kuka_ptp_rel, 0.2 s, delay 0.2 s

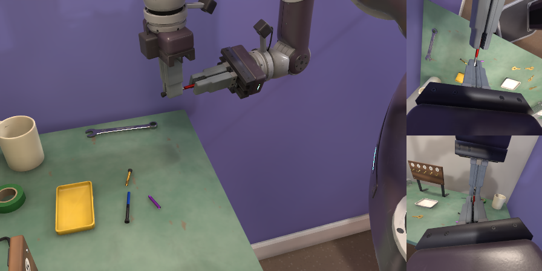R joints 20 60 33 90 -78 -91 159, 479 -111 210, 53 85 0, 80 -50 32, 7. L joints -29 52 10 67 3 51 85, 508 -66 217, -2 -3 -100, -85 53 0, 5. Torso joints 822. Camera 166 476 614, 36 -70 -62, -89 -46 1

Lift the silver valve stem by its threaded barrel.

R: PTP_REL {A1 -0.10, A2 -1.53, A3 3.26, A4 -2.56, A5 0.08, A6 0.04, A7 -24.86}
R: GRIP(19.5)
L: GRIP(0.0)
